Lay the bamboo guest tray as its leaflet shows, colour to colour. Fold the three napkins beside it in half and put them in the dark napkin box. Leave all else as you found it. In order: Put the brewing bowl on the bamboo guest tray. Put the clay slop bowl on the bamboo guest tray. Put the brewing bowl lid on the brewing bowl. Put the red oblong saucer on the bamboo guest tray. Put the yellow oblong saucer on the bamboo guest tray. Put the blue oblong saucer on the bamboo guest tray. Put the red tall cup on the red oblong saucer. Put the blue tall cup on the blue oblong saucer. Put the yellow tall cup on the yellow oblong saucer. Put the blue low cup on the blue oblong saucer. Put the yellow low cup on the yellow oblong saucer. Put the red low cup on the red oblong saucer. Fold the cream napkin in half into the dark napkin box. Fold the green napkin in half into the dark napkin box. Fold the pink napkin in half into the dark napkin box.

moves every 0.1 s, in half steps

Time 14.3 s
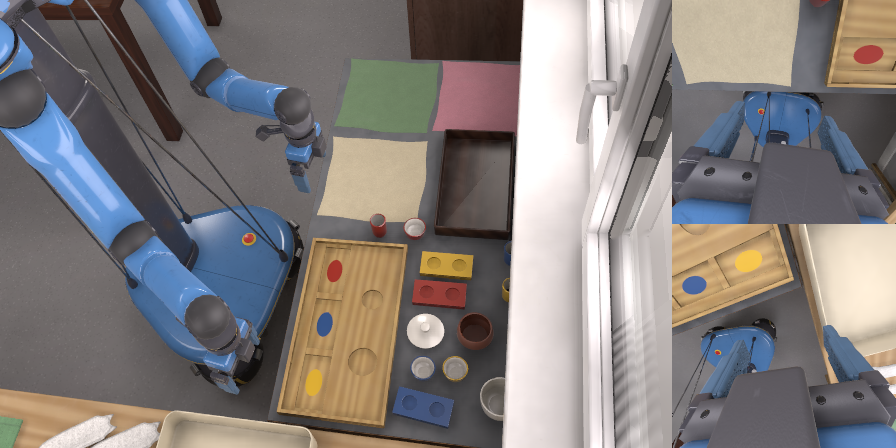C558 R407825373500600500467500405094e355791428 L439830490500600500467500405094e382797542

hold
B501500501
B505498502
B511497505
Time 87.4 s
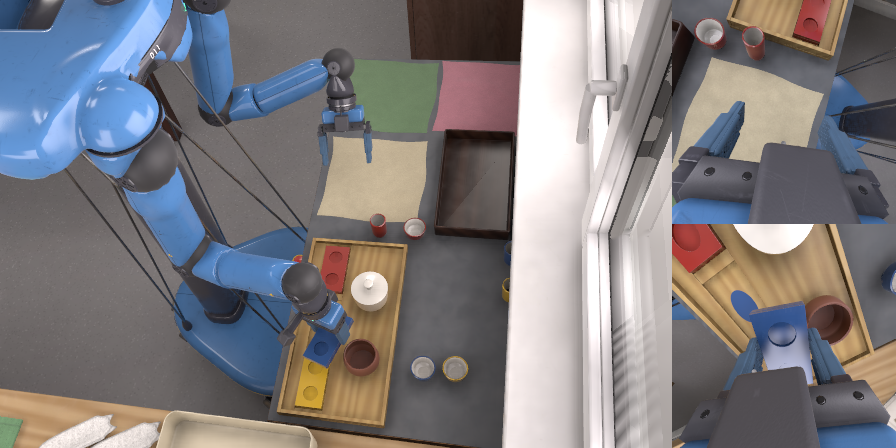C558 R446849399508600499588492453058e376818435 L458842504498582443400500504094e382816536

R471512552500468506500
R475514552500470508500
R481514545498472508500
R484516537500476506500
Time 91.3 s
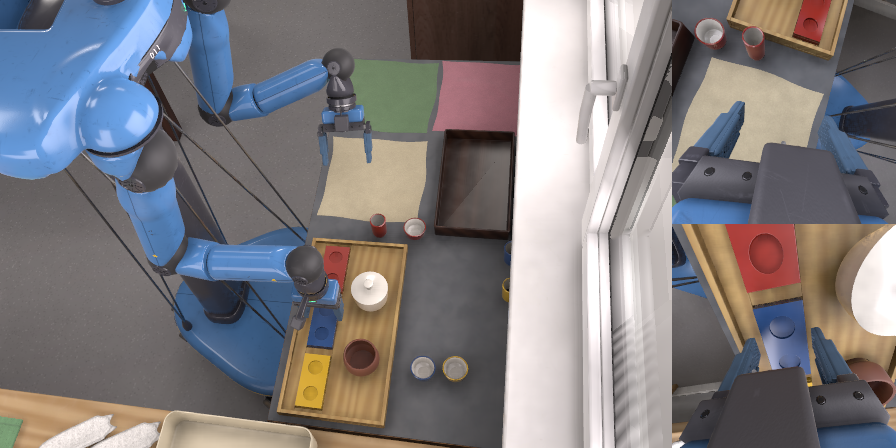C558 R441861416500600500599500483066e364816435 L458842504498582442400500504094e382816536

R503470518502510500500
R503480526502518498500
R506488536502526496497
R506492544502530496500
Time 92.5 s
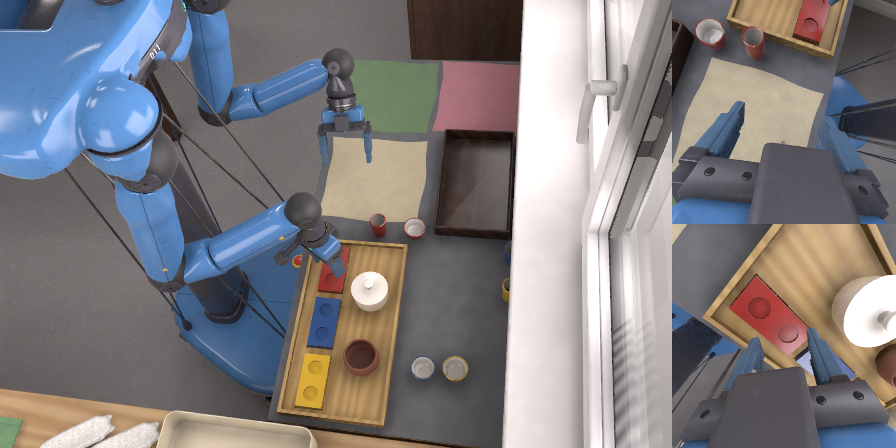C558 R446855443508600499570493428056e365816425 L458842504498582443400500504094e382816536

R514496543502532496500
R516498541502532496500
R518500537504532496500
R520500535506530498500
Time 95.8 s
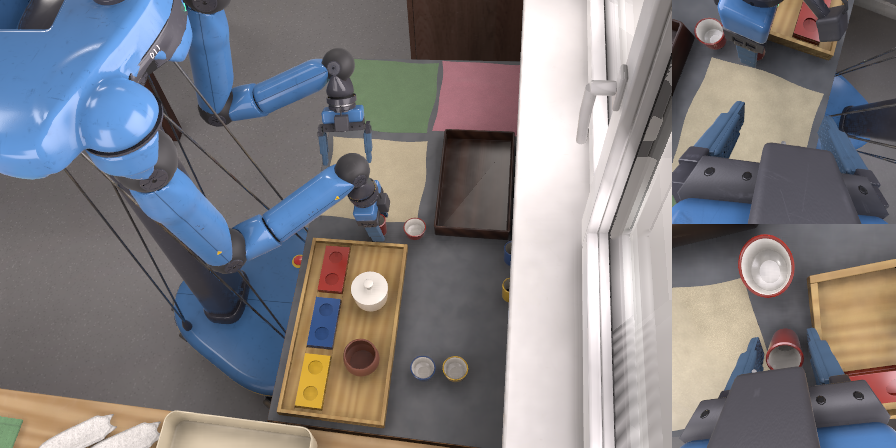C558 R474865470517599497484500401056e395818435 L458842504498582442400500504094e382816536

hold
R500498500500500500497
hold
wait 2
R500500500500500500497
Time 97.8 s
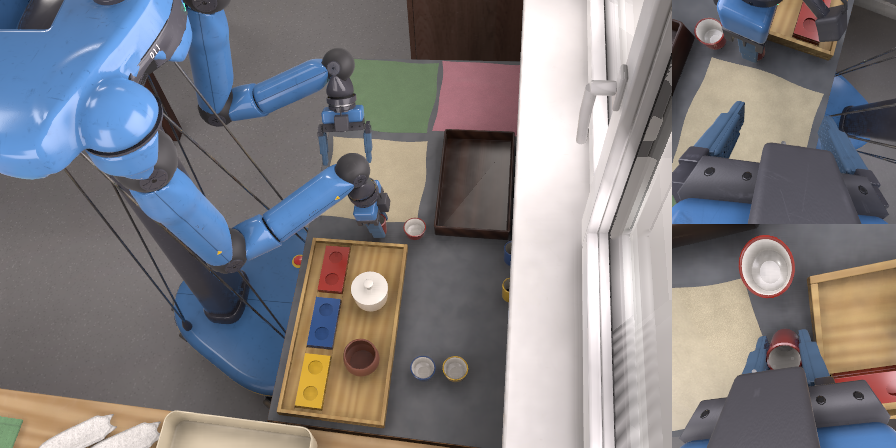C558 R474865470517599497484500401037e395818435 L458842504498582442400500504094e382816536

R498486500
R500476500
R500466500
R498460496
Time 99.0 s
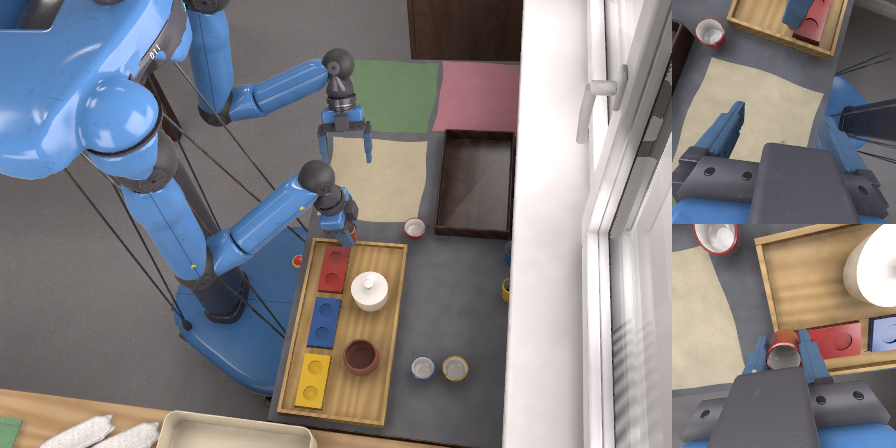C558 R456852458517599497484500401037e377818426 L458842504498582442400500504094e382816536

R454500469
R469510478
R483520489
R494522496
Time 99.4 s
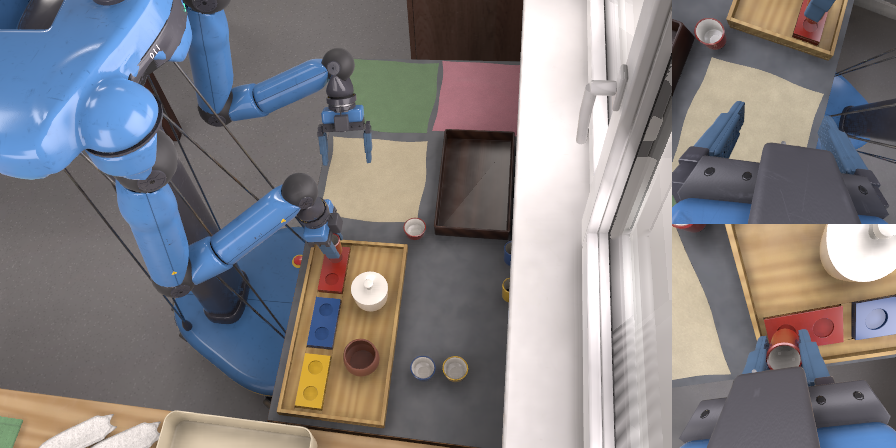C558 R448855453517599497484500401037e368816422 L457842504498582442400500504094e382816536

R498516500
hold
R500502500
hold
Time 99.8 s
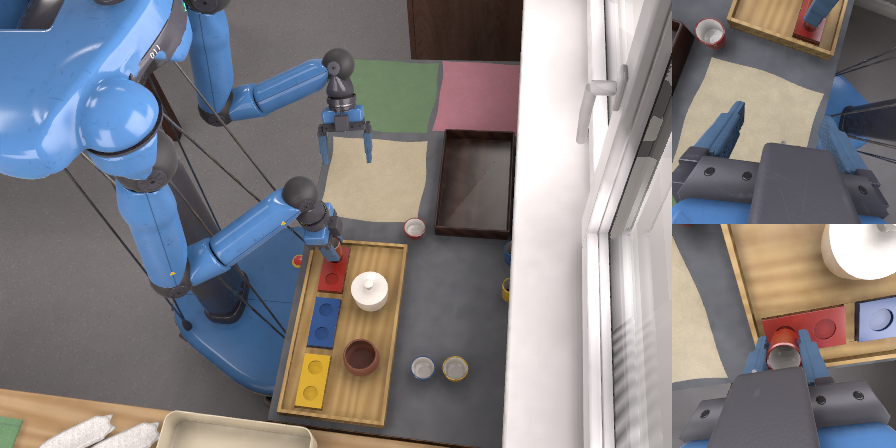C558 R448857453517599497484500401037e367816422 L458842504498582442400500504094e382816536

hold
R500502500
R500508500
R500510498
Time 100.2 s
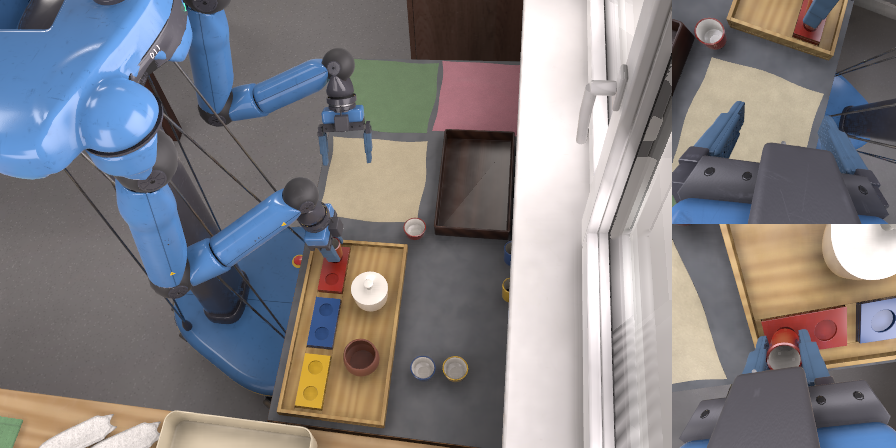C558 R448858452517599497484500401037e367816422 L458842504498582442400500504094e382816536

R500510498
R500508500
R500506502
hold
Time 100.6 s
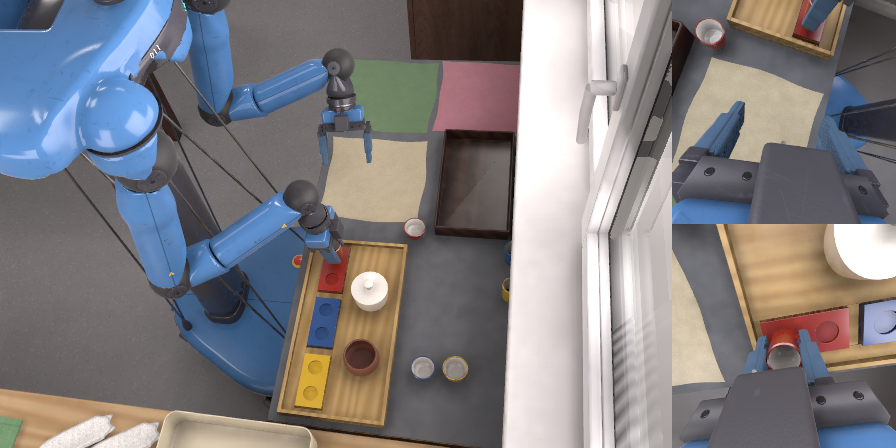C558 R448860453517599497484500401037e367816422 L458842504498582442400500504094e382816536

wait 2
R498500498500500500521
hold
R500500500
hold
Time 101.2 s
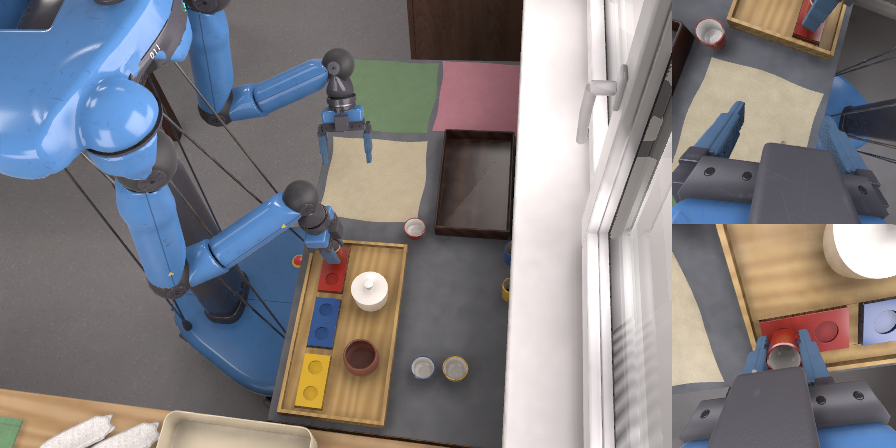C558 R448860452517599497484500401043e366816422 L458842504498582442400500504094e382816536

hold
hold
hold
hold
R500492500
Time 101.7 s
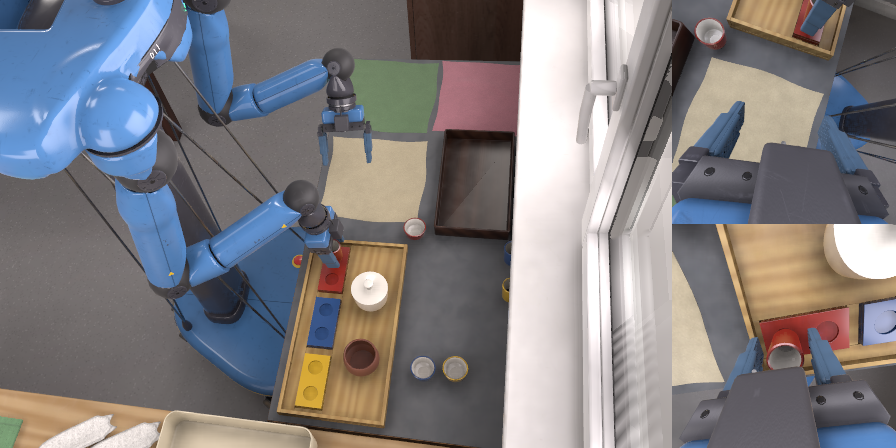C558 R448860452517599497484500401058e367816422 L458842504498582442400500504094e382816536

R500484500
R500472500
R498462500
R500456500
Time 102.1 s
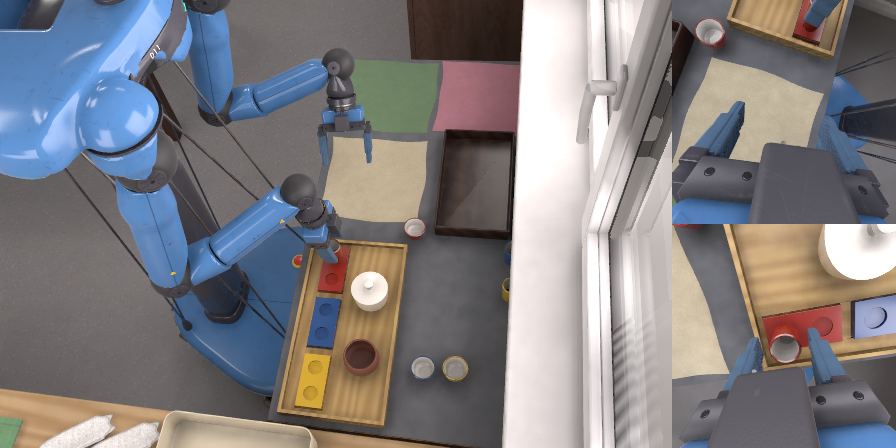C558 R448853452517599497484500401058e368816422 L458842504498582442400500504094e382816536

R508454502
R530464502500500498500
R552476501500500494500
R570488502500500492500
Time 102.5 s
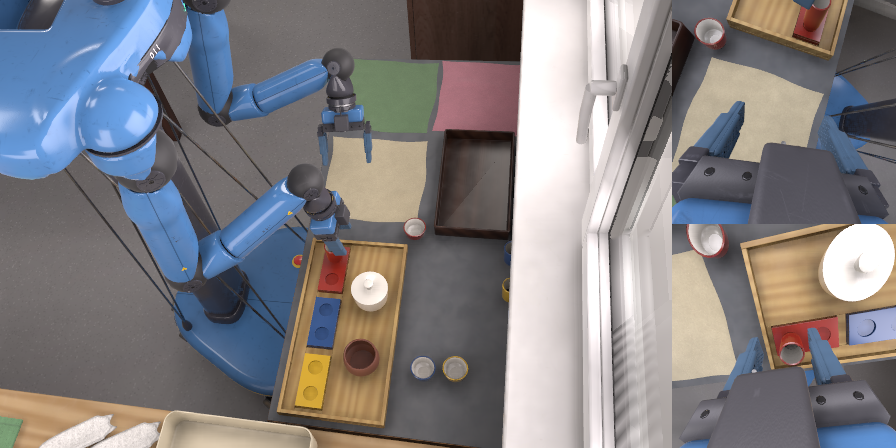C558 R456846453520598497484500401058e374818426 L458842504498582442400500504094e382816536

R582496503498500492500
R588498503498500492500
R588500501500500492500
R588502499499500490500
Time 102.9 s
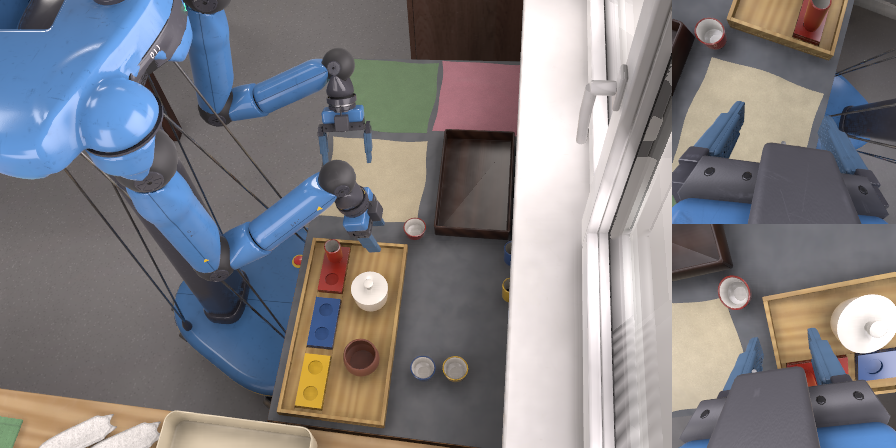C558 R476846453525597496484500401058e389818431 L458842504498582443400500504094e382816536

R586504499497500490500
R586508499
R586512497500500494500
R584514493500500494500
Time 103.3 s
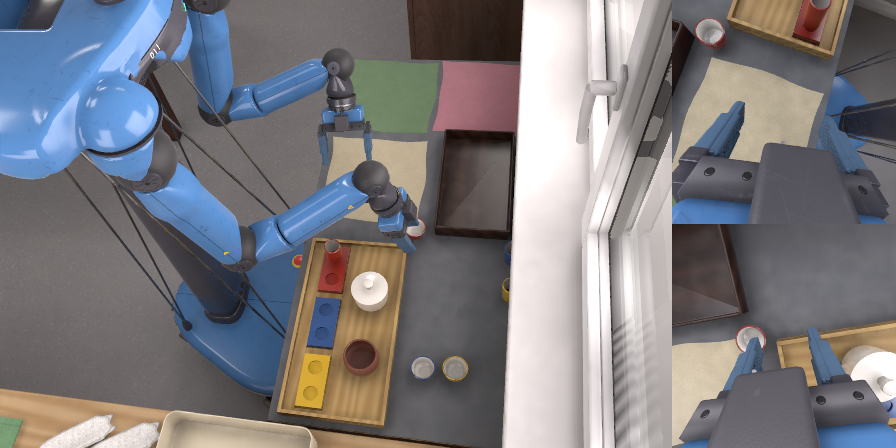C558 R495848452530595495484500401058e402816435 L458842504498582443400500504094e382816536

R584518493500500494500
R584520491500500494500
R582520491500500494500
R582520491
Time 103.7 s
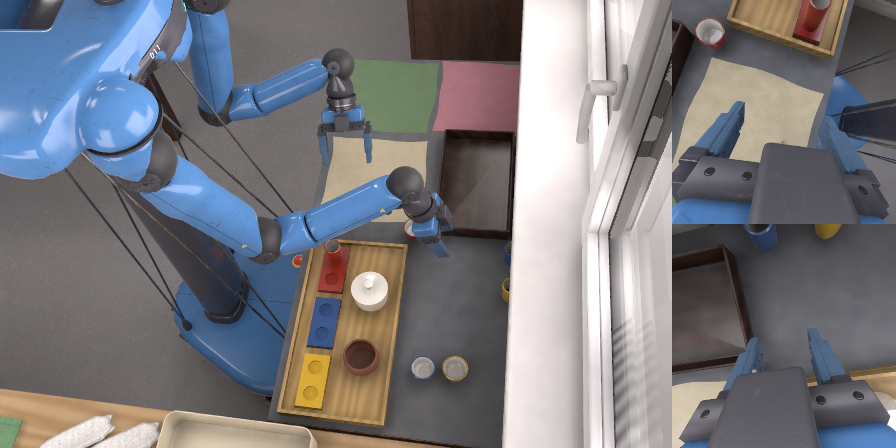C558 R514853450533594494484500401058e416813437 L458842504498582443400500504094e382816536

R582520493500500496500
R578518494500500494500
R570516492
R558514495500500496500
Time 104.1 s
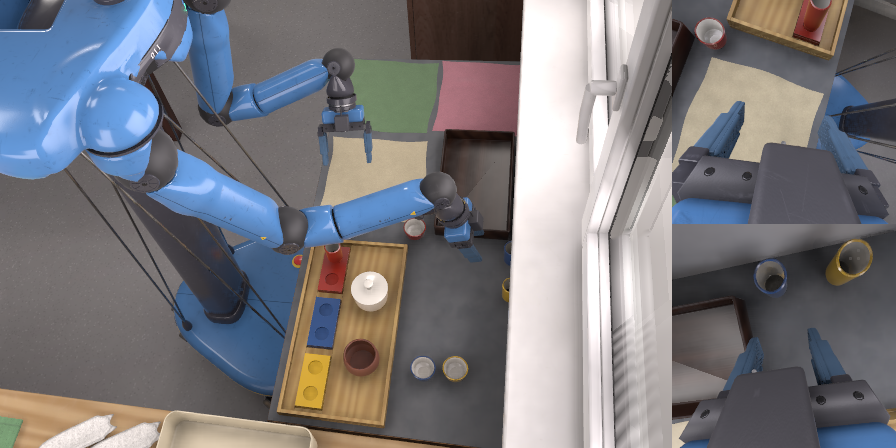C558 R531857448535593494484500401058e430806438 L458842504498582443400500504094e382816536

R544510496500500496500
R528508496
R516504499
R508500502
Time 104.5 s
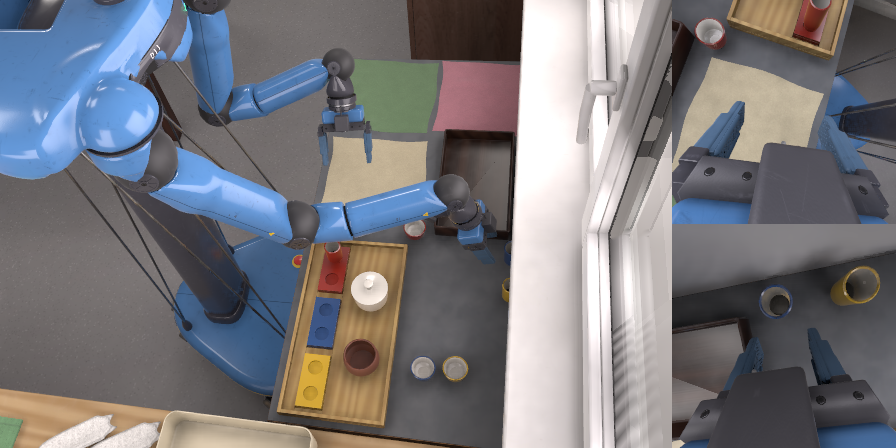C558 R536858447536593494484500401058e436802438 L458842504498582442400500504094e382816536

R502500500
hold
hold
R504504500
R512508499
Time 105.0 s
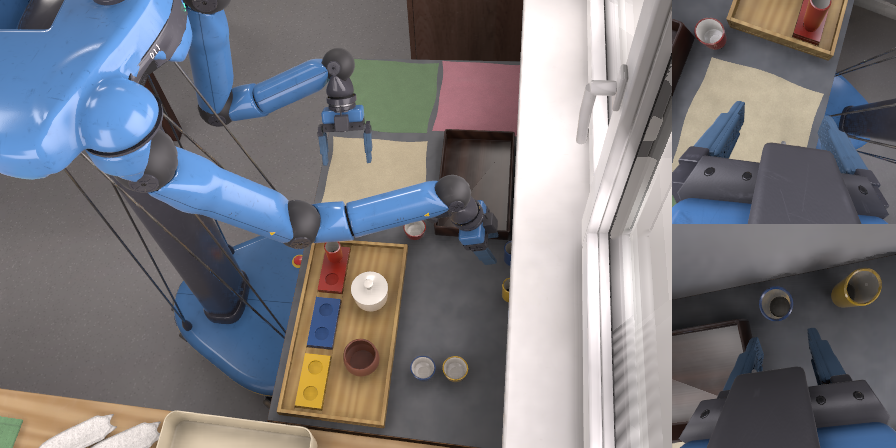C558 R537859447536593494484500401058e437802438 L458842504498582442400500504094e382816536

R522514497
R532518494
R536522494
R538520496
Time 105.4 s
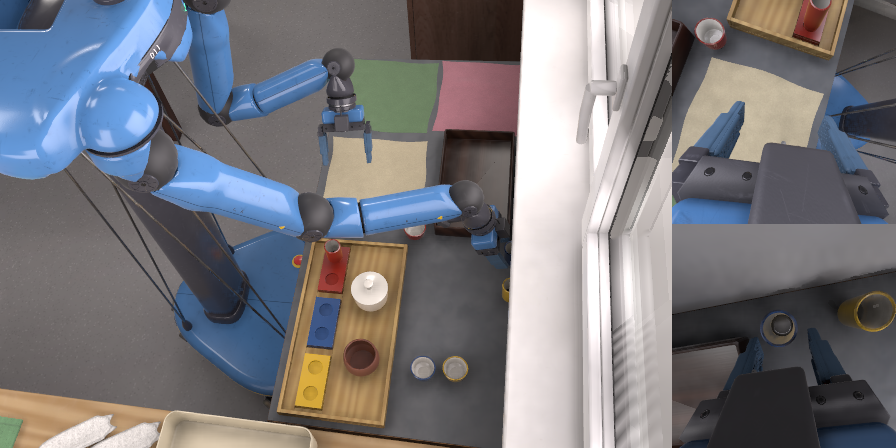C558 R544864446536593494484500401058e444796438 L458842504498582443400500504094e382816536

R534516494
R530512494
R524508497
R516504497
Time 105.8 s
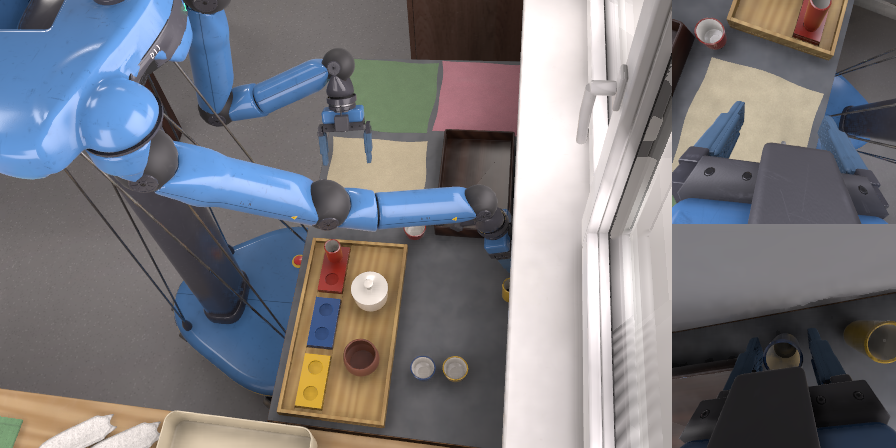C558 R551866445536593494484500401058e453787439 L458842504498582442400500504094e382816536

hold
hold
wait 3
R500500500500500500497
hold
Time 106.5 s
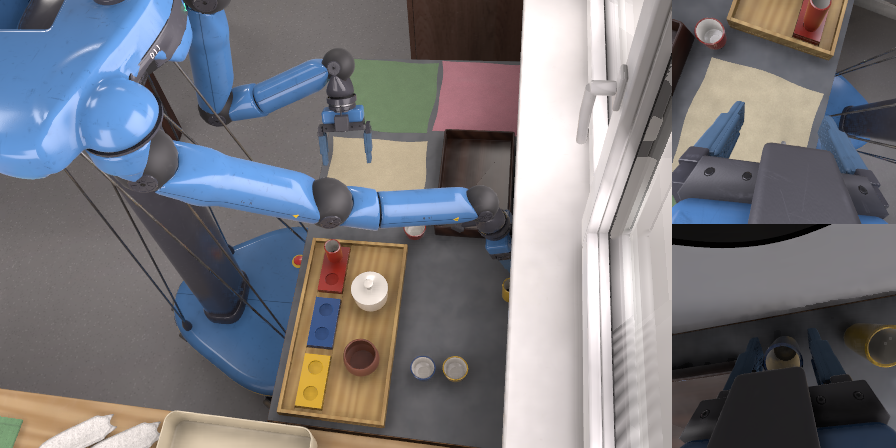C558 R551866445536593494484500401058e455785439 L458842504498582442400500504094e382816536

hold
hold
R500498500500500500497
hold
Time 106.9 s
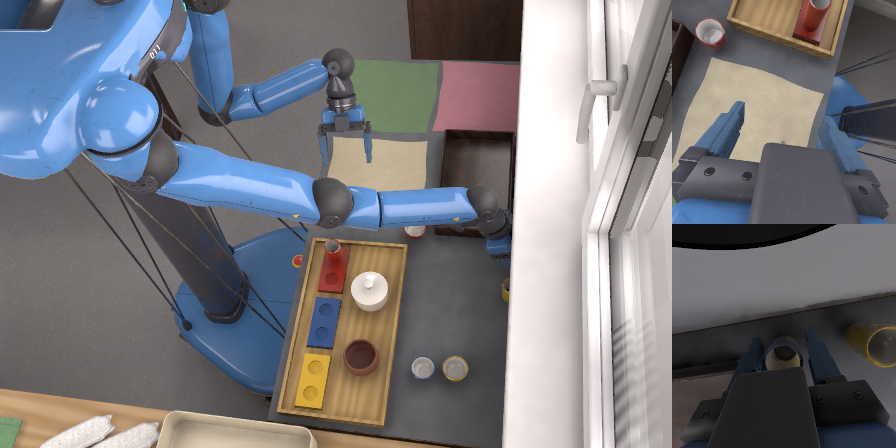C558 R551866445536593494484500401052e455785439 L458842504498582442400500504094e382816536

R500500502500500500497
hold
R500500500500500498497
hold
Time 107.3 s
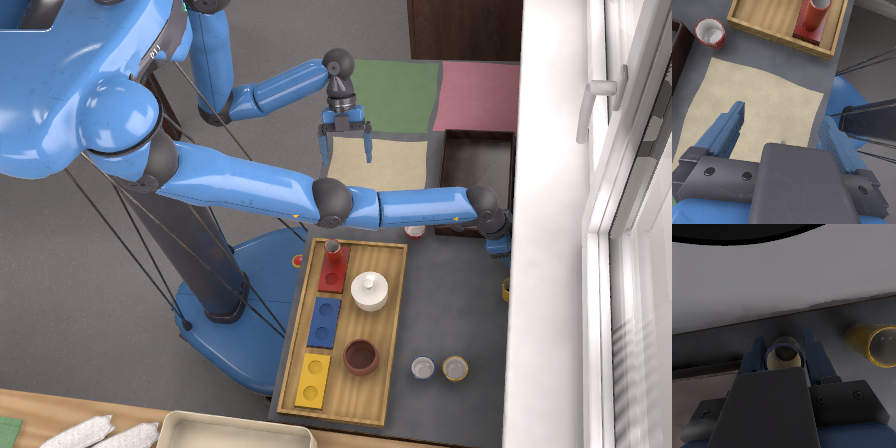C558 R551867445537593494484500401046e454786439 L458842504498582442400500504094e382816536

R500500500500500500497
R500498500
R500498500500500500497
hold
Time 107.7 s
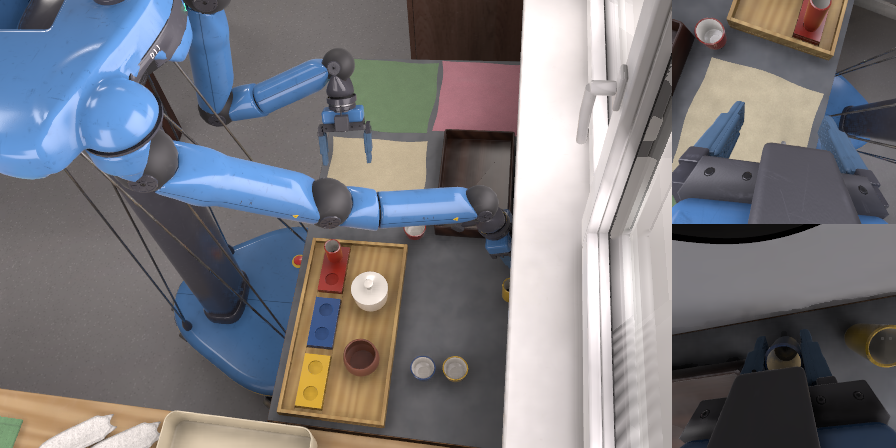C558 R551866445537593494484500401039e454786439 L458842504498582442400500504094e382816536

R500500500500500500497
hold
R500500500500500500497
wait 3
R498494500
R494486500
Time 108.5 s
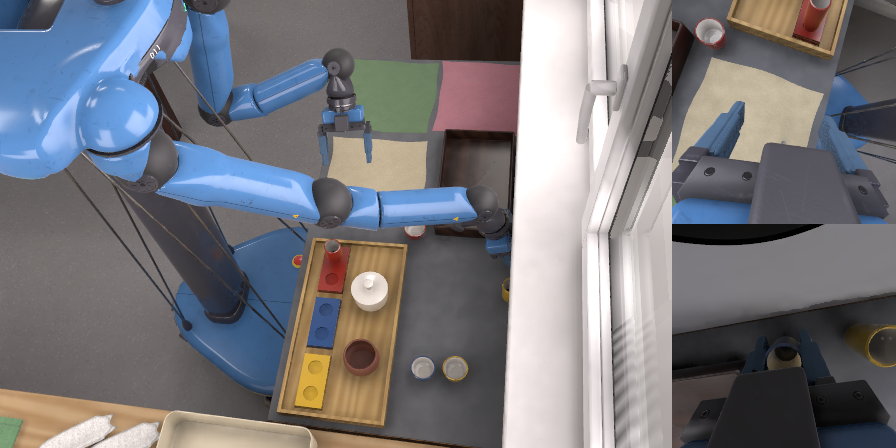C558 R551866445537593494484500401038e454786439 L458842504498582442400500504094e382816536

R488476499
R482470497
R469470490
R455474481
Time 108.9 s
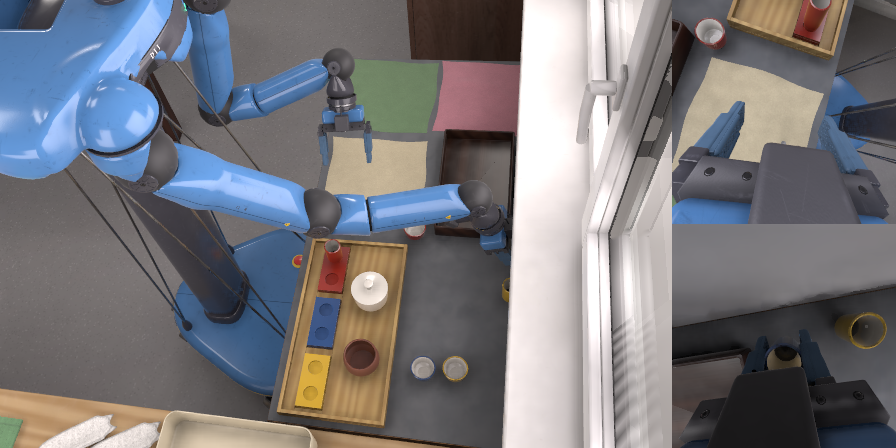C558 R547860444537593494484500401038e446794438 L458842504498582442400500504094e382816536

R442476471
R434474468
R428474464
R428474464
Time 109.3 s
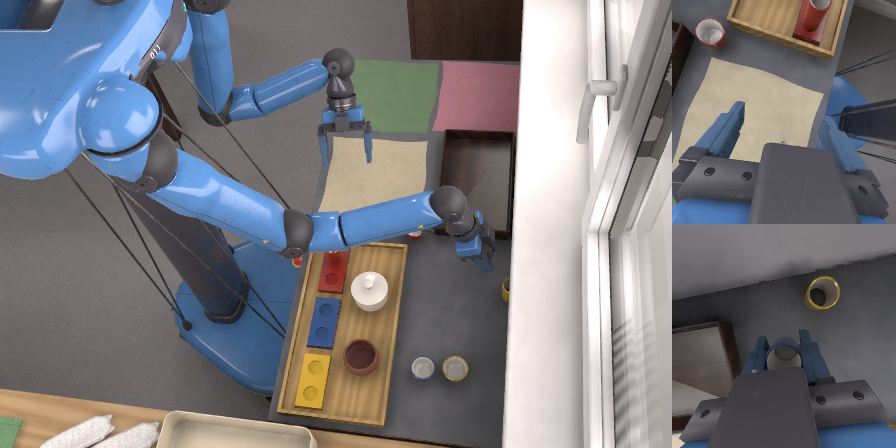C558 R532854437537593494484500401038e431806434 L458842504498582442400500504094e382816536

R428476462
R428478460
R428480460
R428482460
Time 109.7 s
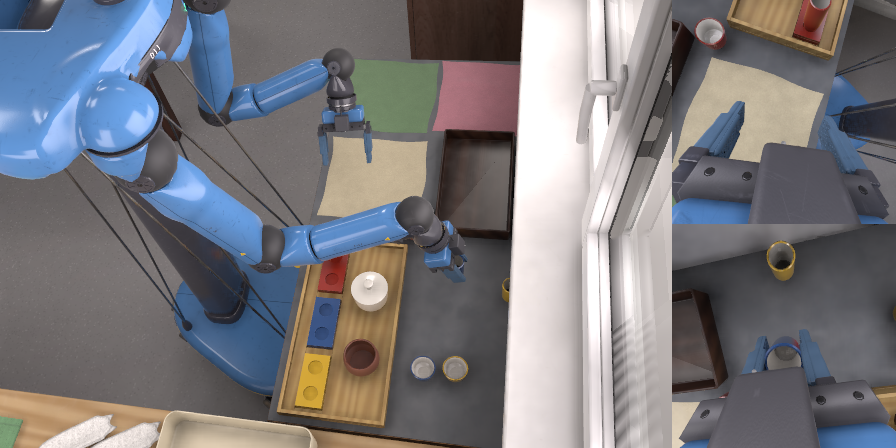C558 R516849429537593494484500401038e416813431 L458842504498582442400500504094e382816536

R428486458
R427488456
R427490456
R427492456
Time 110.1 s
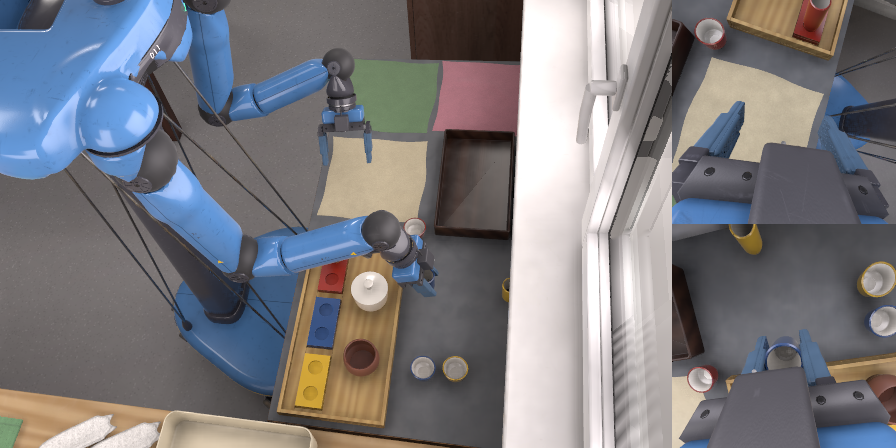C558 R500846420537593494484500401038e402817429 L458842504498582442400500504094e382816536

R427492456
R427492456
R424492462
R420494472
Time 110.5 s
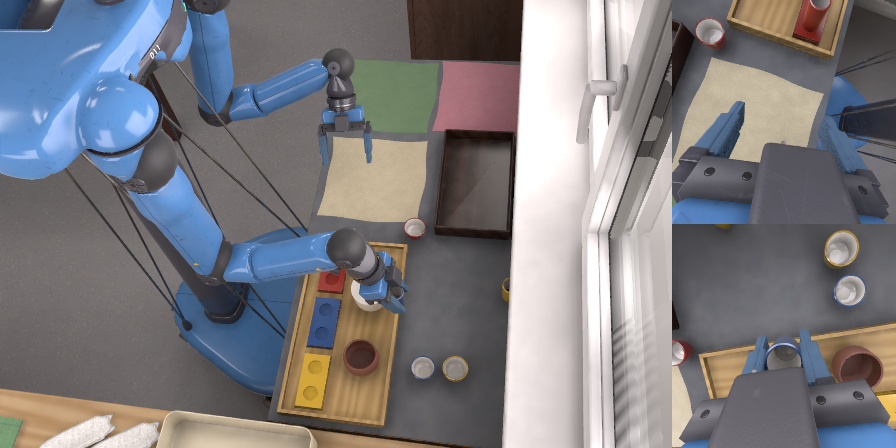C558 R483844411537593494484500401038e388818429 L458842504498582442400500504094e382816536

R419498485
R418502499
R416504511
R419506521
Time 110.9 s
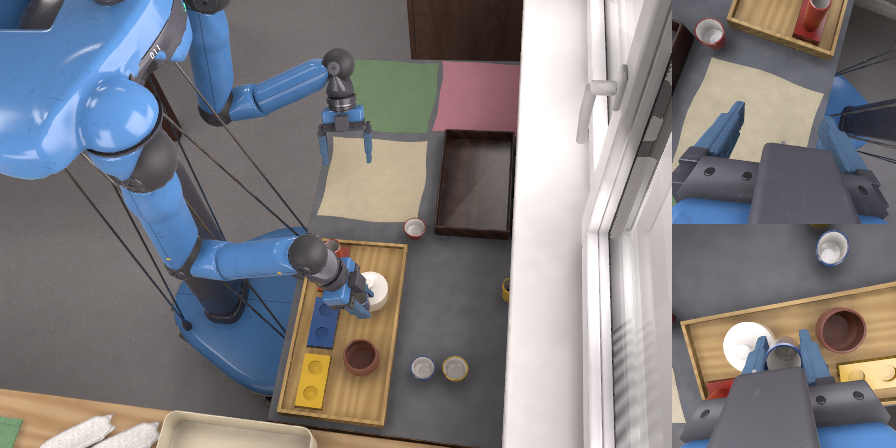C558 R464844410537593494484500401038e370817434 L458842504498582442400500504094e382816536

R423508526
R429510528
R441516523
R457522518
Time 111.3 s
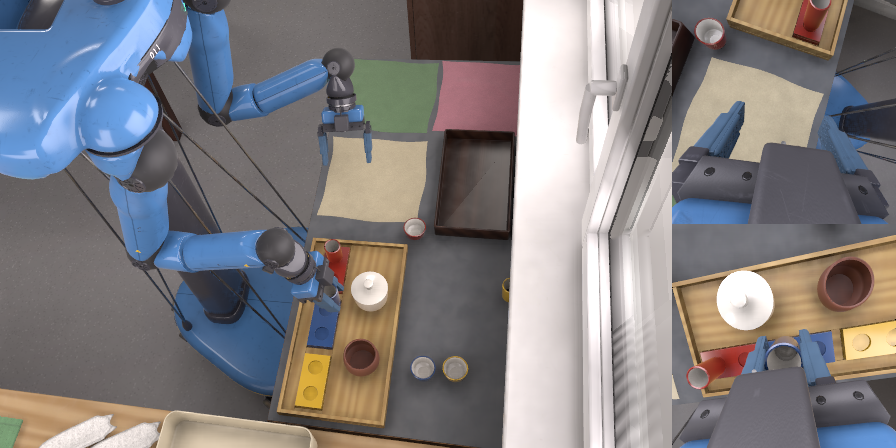C558 R449846416537593494484500401038e352812438 L457842504498582442400500504094e382816536

R473530514
R484538509
R492540504
R496536502
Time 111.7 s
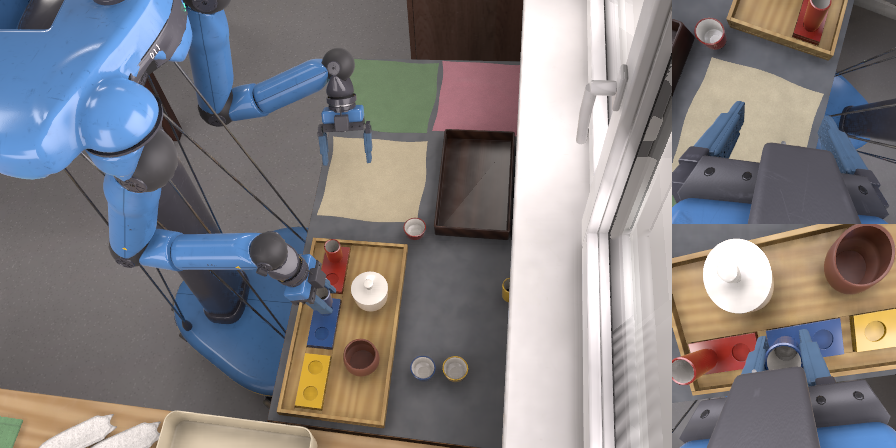C558 R445854418537593494484500401038e345809438 L458842504498582442400500504094e382816536

R496526502
R498516502
R500508502
hold
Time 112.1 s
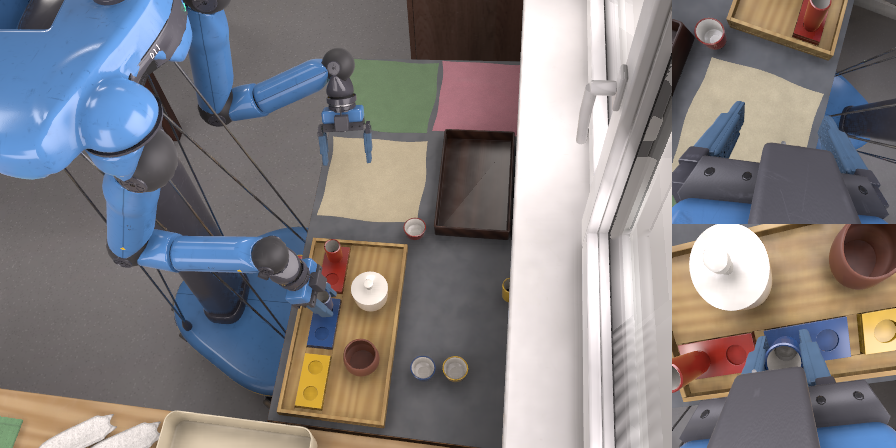C558 R445858419537593494483500401038e345808438 L458842504498582442400500504094e382816536

hold
hold
R498504500
R498508500
R498510498
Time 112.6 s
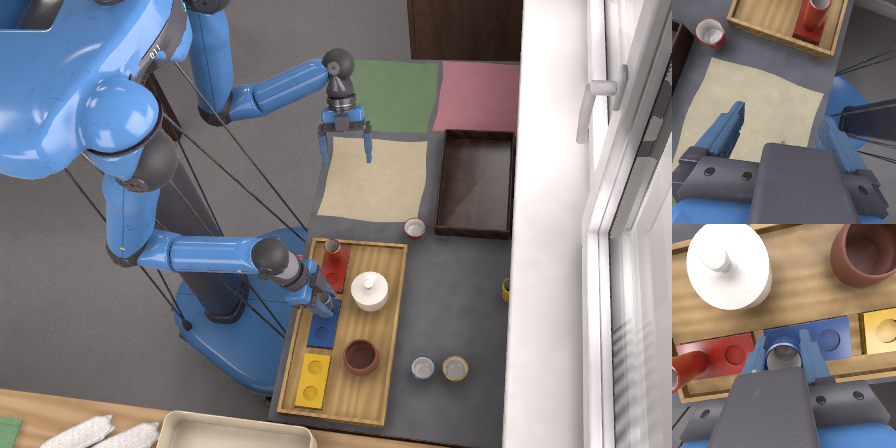C558 R444860419537593494484500401038e344808438 L458842504498582442400500504094e382816536

R498510498
R500508500
R500506500
hold
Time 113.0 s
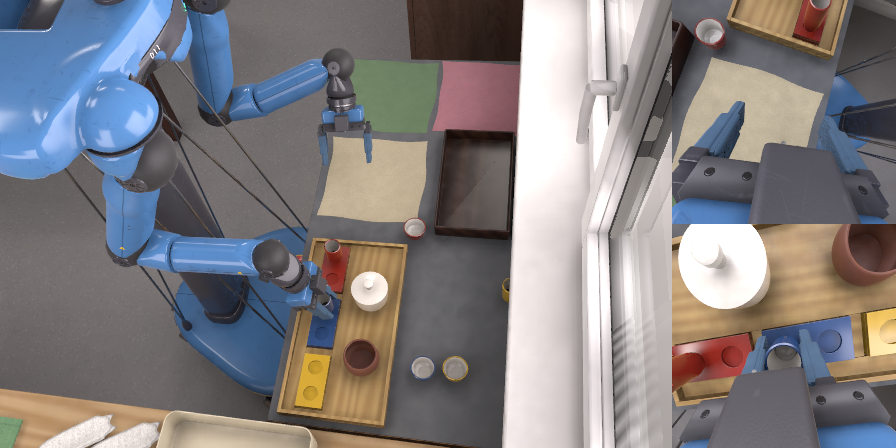C558 R444861419537593494484500401038e344808438 L458842504498582442400500504094e382816536

hold
R500500500500500500520
hold
hold
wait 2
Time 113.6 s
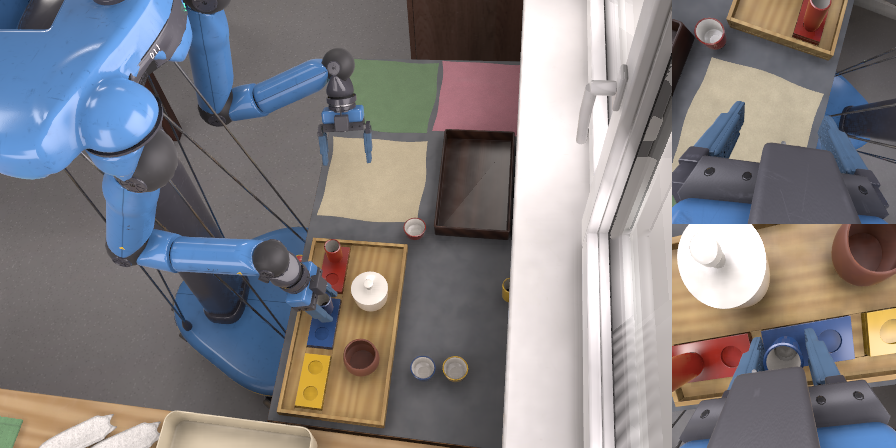C558 R444862419537593494484500401058e344808438 L458842504498582442400500504094e382816536

R500500500
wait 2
R500494500
R498486500
R496472500
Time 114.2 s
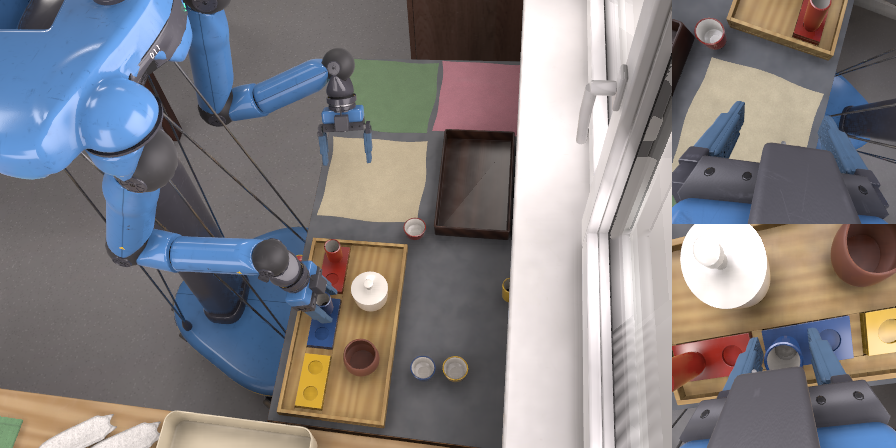C558 R444860419537593494484500401058e344808439 L458842504498582442400500504094e382816536

R496460500
R494452500
R496448498
R504448496
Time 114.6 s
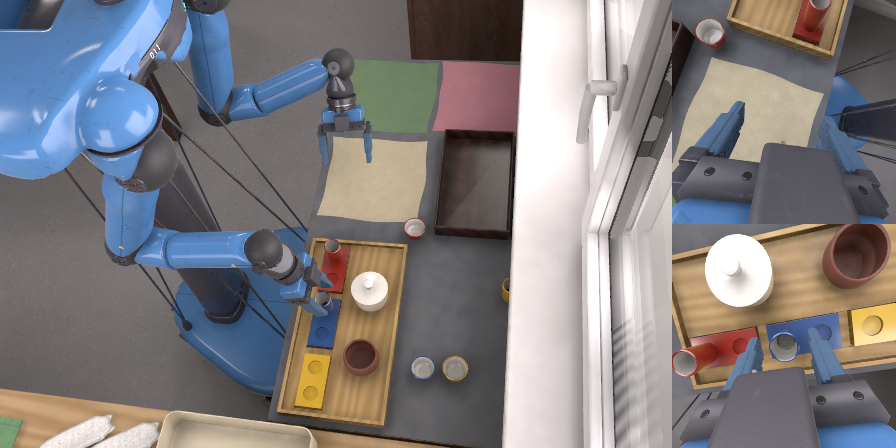C558 R443850419537593494484500401058e344808439 L458842504498582442400500504094e382816536

R516452493
R539466486
R563482480
R577492478
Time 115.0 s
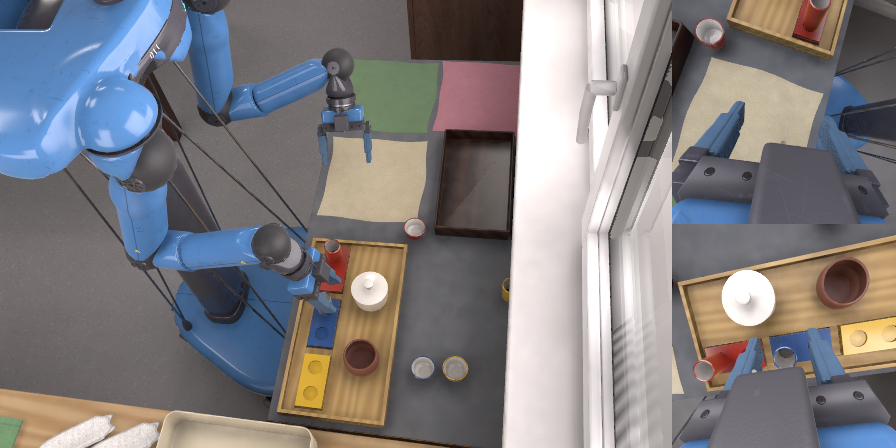C558 R451842416537593494484500401058e356813437 L457842504498582442400500504094e382816536

R581494477
R583496481
R584498489
R584502501
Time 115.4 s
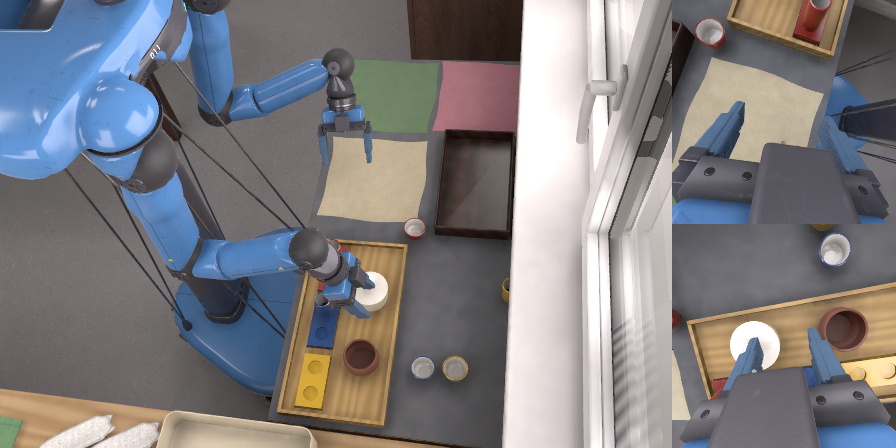C558 R470842411537593494484500401058e376818432 L458842504498582443400500504094e382816536

R585504511
R581508521
R578510530
R576512536
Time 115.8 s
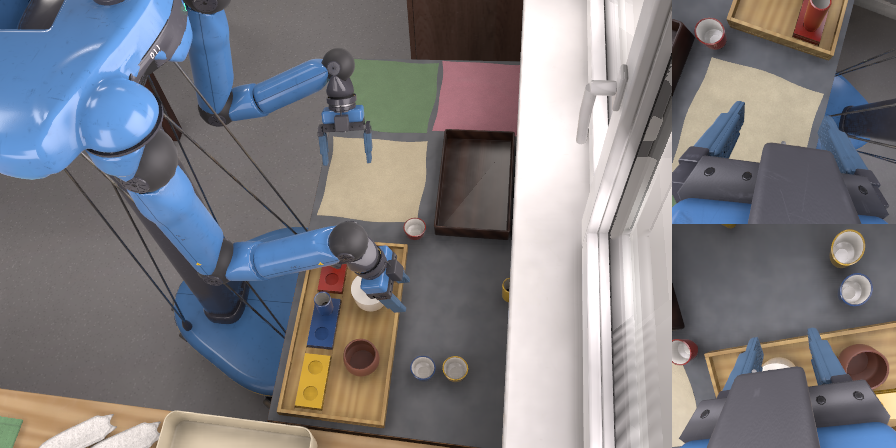C558 R488844415537593494483500401058e393818429 L458842504498582443400500504094e382816536

R574514538
R574516538
R576516534
R578520526
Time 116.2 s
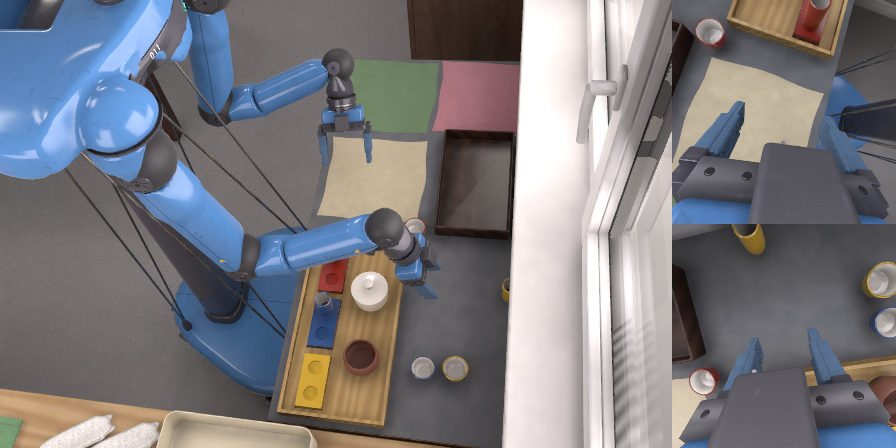C558 R505847423537593494483500401058e407816429 L458842504498582443400500504094e382816536

R577526518
R577530510
R576532502
R574536496
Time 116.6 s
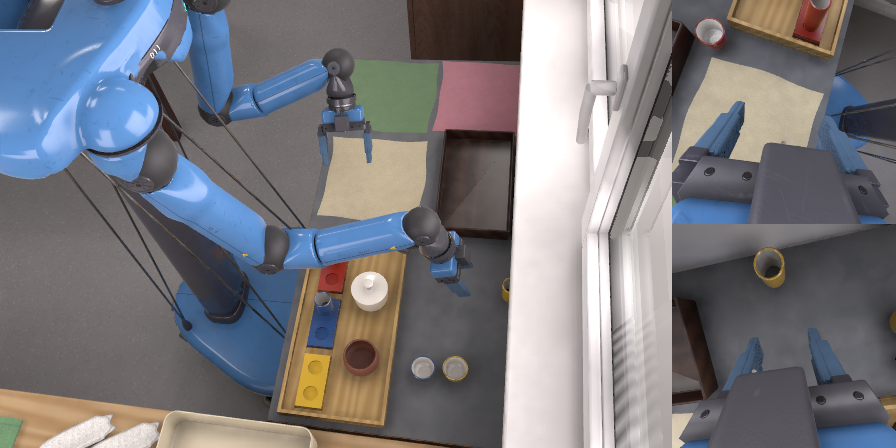C558 R523854426537593494483500401058e422810430 L458842504498582443400500504094e382816536

R572536492
R562532490
R552526491
R544522492
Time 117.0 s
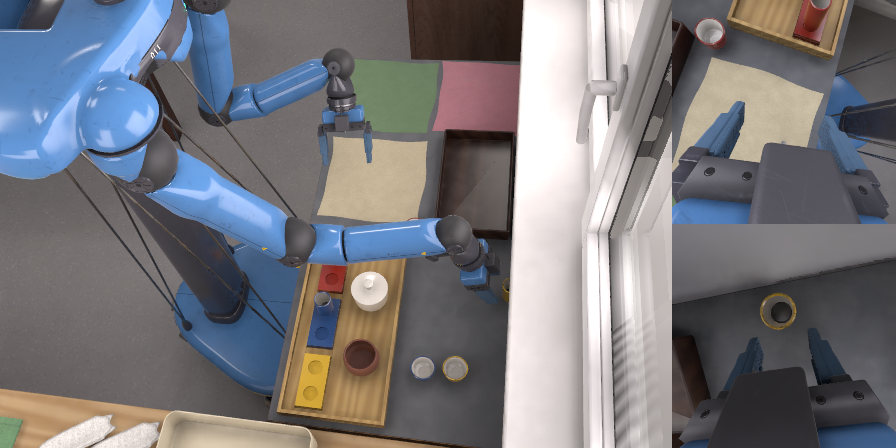C558 R537861424537593494484500401058e435803429 L458842504498582443400500504094e382816536

R540518492
R536516492
R534514494
R526510497
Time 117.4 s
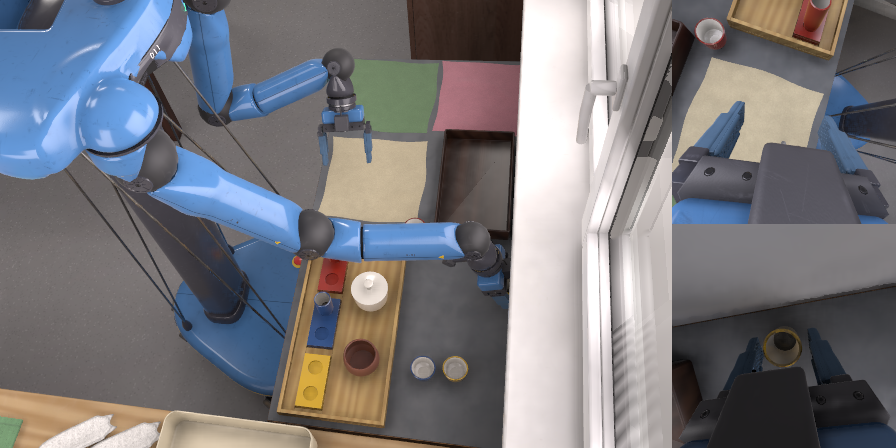C558 R545865422537593494484500401058e445796428 L458842504498582443400500504094e382816536

R516506497
hold
hold
hold
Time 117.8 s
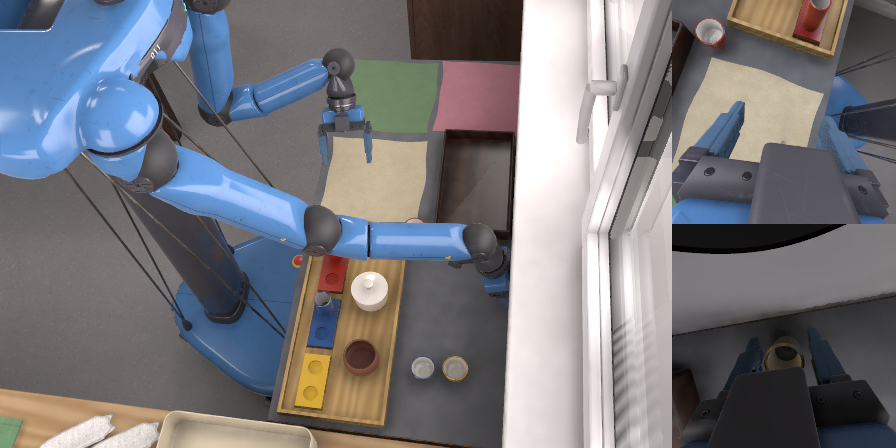C558 R547866422537593494484500401058e448793428 L458842504498582442400500504094e382816536

R500500500500500500497
hold
hold
R500498500500500500497
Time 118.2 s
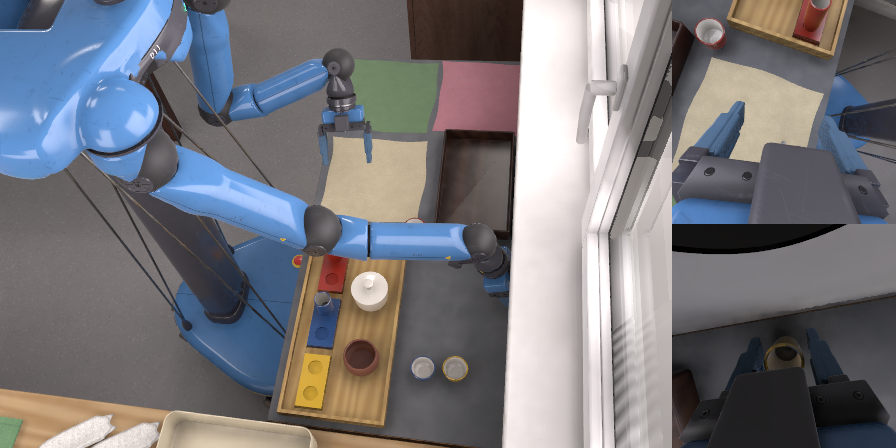C558 R547866422537593494484500401055e448793428 L458842504498582442400500504094e382816536

hold
R500500500500500500497
hold
R500500500500500500497
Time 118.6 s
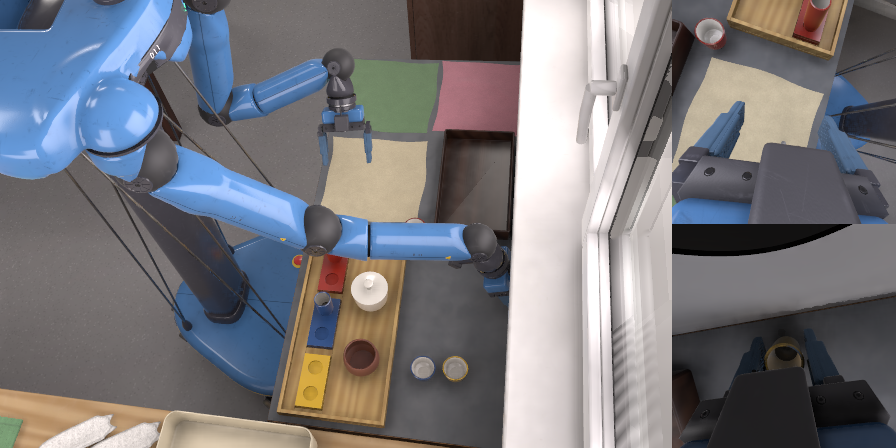C558 R547866422537593494484500401049e448793428 L458842504498582442400500504094e382816536

hold
R498498500500500500497
hold
R500500500500500500497
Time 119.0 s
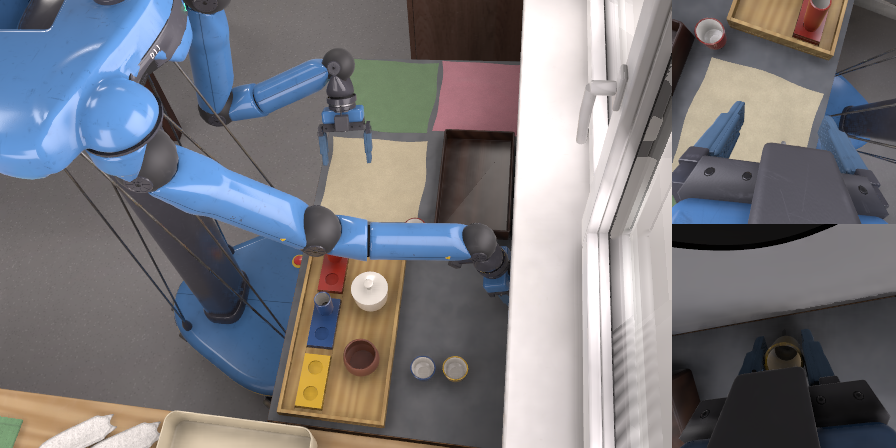C558 R547866422537593494484500401043e448793428 L458842504498582442400500504094e382816536

hold
R500500500500500500497
hold
R500500500500500500497
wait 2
